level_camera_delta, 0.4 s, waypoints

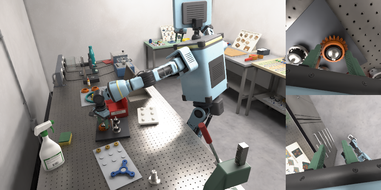R 318 468 2014, -13 98 14, 99 12 7, 41. L -297 781 1113, -1 100 1, -73 -1 69, 60. Base. Camera 833, -2 46 89, 100 5 0

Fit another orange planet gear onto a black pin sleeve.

L539364524483501516522 B500500500
